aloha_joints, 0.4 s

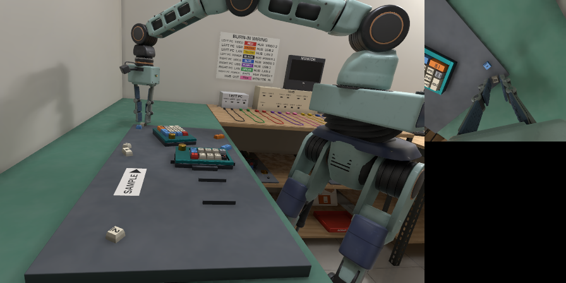R joints 42 74 -17 42 18 66 -95, 486 -512 55, 0 0 -100, 65 -76 0, 26. Torso joints 408. Camera 748 374 253, -52 -80 -29, -85 52 10
[0.741, 1.298, -0.298, 0.728, 0.320, 1.150, -1.665, 0.19, 0.408]

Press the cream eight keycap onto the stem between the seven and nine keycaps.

[0.742, 1.310, -0.296, 0.719, 0.320, 1.145, -1.663, 0.00, 0.408]
